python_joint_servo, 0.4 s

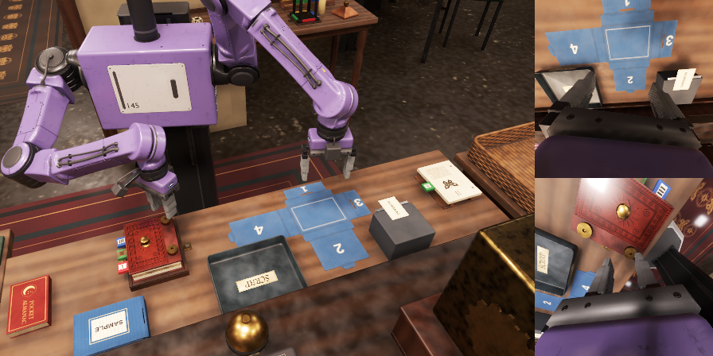R joints 67 11 113 101 14 143 62, 413 34 129, 0 0 -100, -59 -81 0, 39. L joints 155 -11 -41 116 47 -64 -37, 392 437 202, 0 0 -100, 0 100 0, 94. Torso joints 712. Base. Camera 1093 243 869, -72 5 -69, 7 100 0
right.servo_j([1.174, 0.197, 1.964, 1.769, 0.245, 2.498, 1.083])
right.gripper.move(0.039)
left.servo_j([2.706, -0.186, -0.719, 2.027, 0.822, -1.116, -0.647])
left.gripper.move(0.094)
torso.move(0.712)
base.move(0.000, 0.000, 0.000)

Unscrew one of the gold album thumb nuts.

right.servo_j([1.028, 0.224, 1.963, 1.826, 0.131, 2.474, 1.305])
